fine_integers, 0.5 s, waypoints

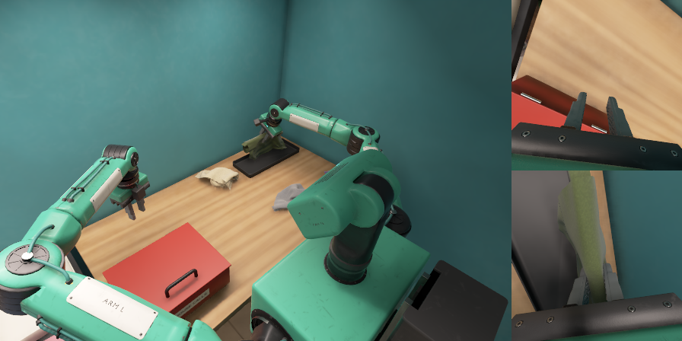R 782 -515 99, 44 0 -90, 90 -1 44, 20. L 663 165 153, 1 -1 -100, 35 -94 1, 31. Base. Camera -63 374 841, 56 -56 -61, -69 -72 3
78221,-51453,9917,19776,19599,4550,2017,66321,16532,15313,30826,5528,63,3096,0,0,0

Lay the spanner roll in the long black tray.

78953,-50957,8610,18301,18221,6494,1445,66310,16535,15321,30817,5526,65,3096,0,-2,-1
